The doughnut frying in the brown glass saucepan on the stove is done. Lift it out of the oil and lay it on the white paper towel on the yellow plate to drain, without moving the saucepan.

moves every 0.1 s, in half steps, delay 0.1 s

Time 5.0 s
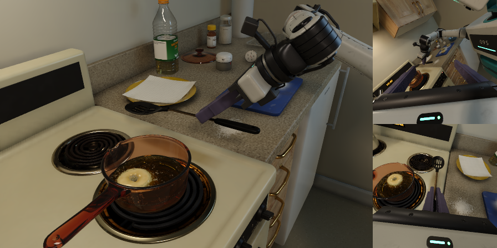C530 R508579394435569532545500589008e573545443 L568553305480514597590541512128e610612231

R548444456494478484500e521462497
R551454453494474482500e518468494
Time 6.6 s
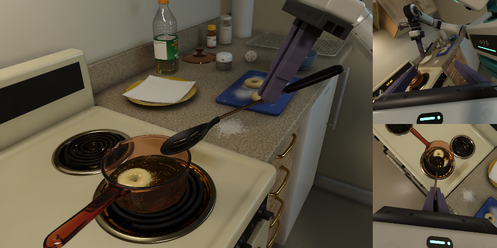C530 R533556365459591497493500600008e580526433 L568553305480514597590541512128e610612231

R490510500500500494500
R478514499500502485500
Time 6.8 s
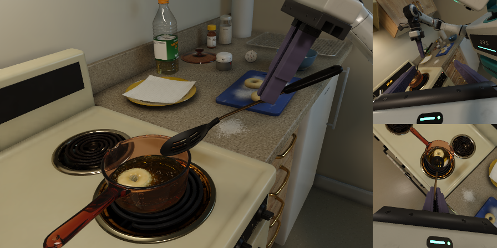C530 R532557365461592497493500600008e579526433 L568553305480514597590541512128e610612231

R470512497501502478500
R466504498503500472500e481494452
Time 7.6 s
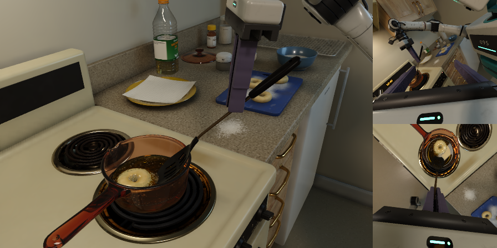C530 R520560364490600499493501600008e573525415 L568553305480514597590541512128e610612231

R490524500500500508500
R494524500499502512500
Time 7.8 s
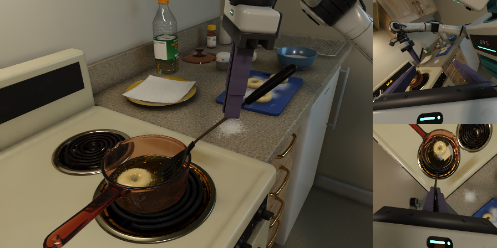C530 R518564365488599499493500600008e572526416 L568553305480514597590541512128e610612231

R498522500499502514500
R498522500498500516500
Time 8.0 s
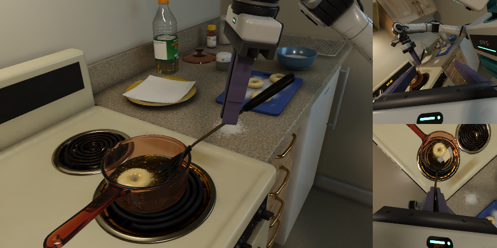C530 R518566364483599499494500600008e573527419 L568553305480514597590541512128e610612231

R498522500498500516500
R496522501498500516500
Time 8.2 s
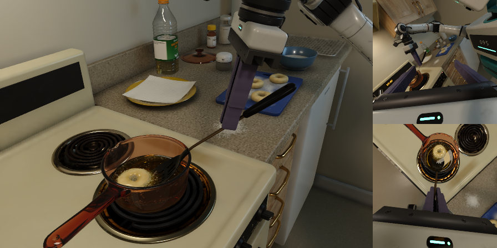C530 R517569364477597498494500600008e573527423 L568553305480514597590541512128e610612231

R492522500498500516500
R488522499499500514500
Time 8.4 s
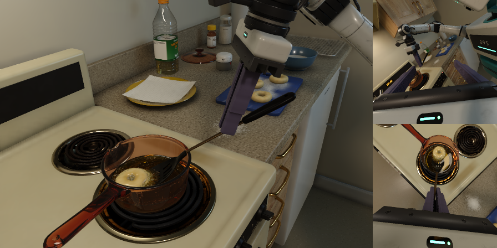C530 R517571364471596498494500600008e574528426 L568553305480514597590541512128e610612231

R485520500499500512500
R485518500499500514500
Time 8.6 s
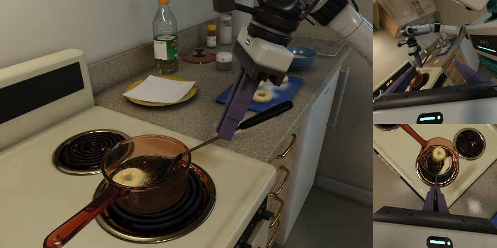C530 R516573364467594497494501600008e575529429 L568553305480514597590541512128e610612231

R487516501500500516500
R494514499500498518500
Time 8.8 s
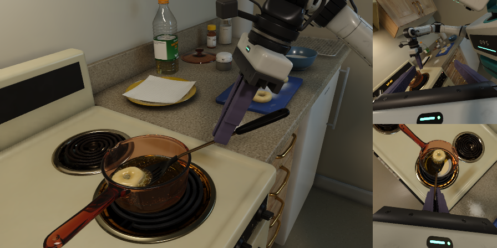C530 R514576364460592497494501600008e575530431 L568553305480514597590541512128e610612231

R498510500499500520500
R504510501499500522500
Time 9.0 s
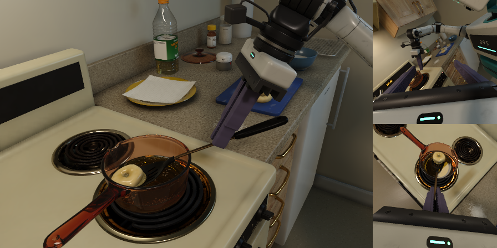C530 R513577364454589497493500600008e576530433 L568553305480514597590541512128e610612231

R506510501498500526500
R506512501497500530500
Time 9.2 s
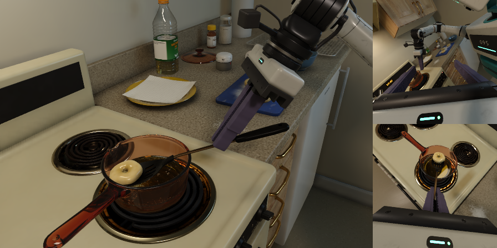C530 R513578364448585497493500600008e577531435 L568553305480514597590541512128e610612231

R506514501498500533500
R504512501499500531500
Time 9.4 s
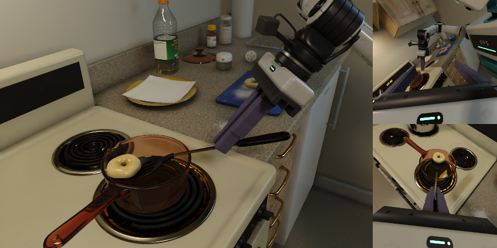C530 R514580365436577495493501600008e579532439 L568553305480514597590541512128e610612231

R502506500499500529500
R500494500498500524500
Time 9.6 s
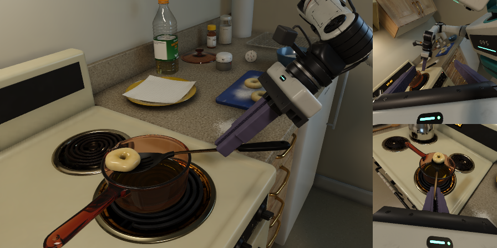C530 R515581365428569495493500600008e580532441 L568553305480514597590541512128e610612231

R502486500500500518500
R502484500499500512500
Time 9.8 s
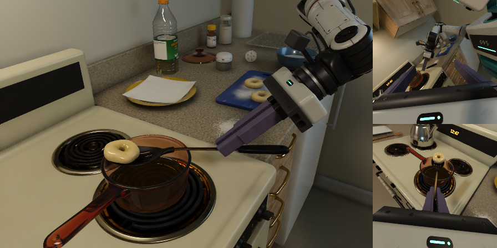C530 R515580365422562494493500600008e580533442 L568553305480514597590541512128e610612231

R502486500
R500490500500500502500
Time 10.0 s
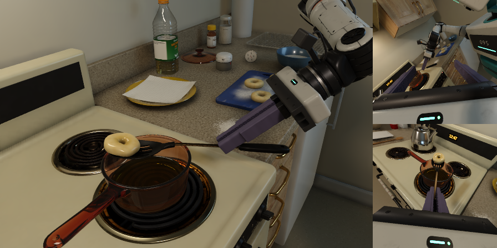C530 R515579365420560494493500600008e580533442 L568553305480514597590541512128e610612231

hold
hold
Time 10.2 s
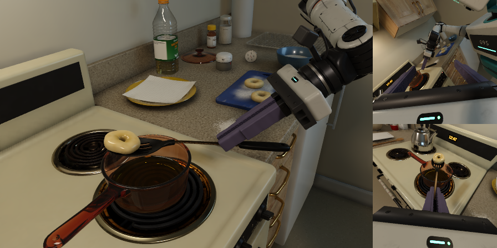C530 R515578365420559494493500600008e581533443 L568553305480514597590541512128e610612231

hold
R500500502
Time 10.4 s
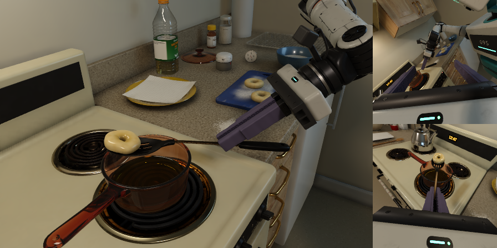C530 R515578365419559494493500600008e581533443 L568553305480514597590541512128e610612231

R500500508500502502500
R501500519500504502500
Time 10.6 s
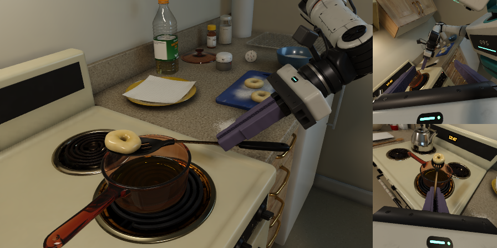C530 R515578365419559494493500600008e581533443 L568553305480514597590541512128e610612231

R503500536500506500500
R504500550500508500500
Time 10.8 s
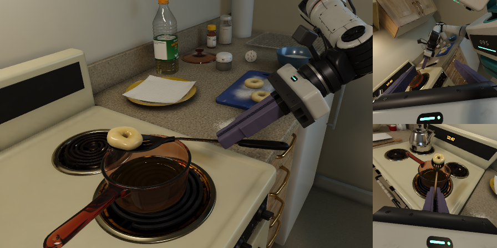C530 R515578367419558495495501600008e581533444 L568553305480514597590541512128e610612231

R504500567500512500500
R504498581502514500500
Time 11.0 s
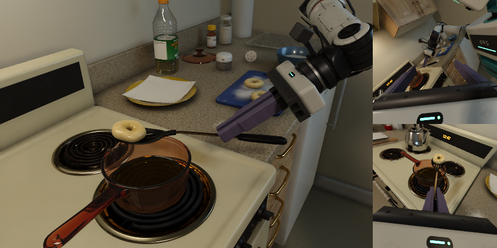C530 R515578374419559498498501600008e583535448 L568553305480514597590541512128e610612231

R505498588502514500500e538528553
R504500592500516500500e541532551
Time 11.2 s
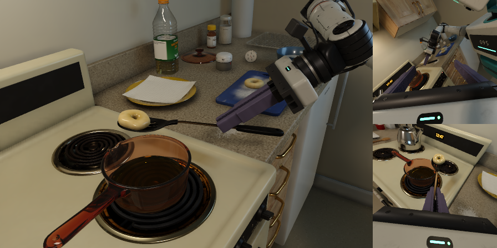C530 R516578383419559503504500600008e586538453 L568553305480514597590541512128e610612231

R504500592500516500500e539538549
R502500591500516500500e538542545
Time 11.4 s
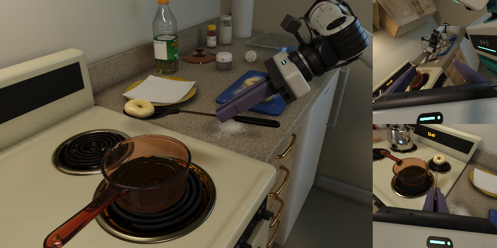C530 R516578393419559507509501600008e591542459 L568553305480514597590541512128e610612231

R502500593502516500500e537544540
R502502593502516500500
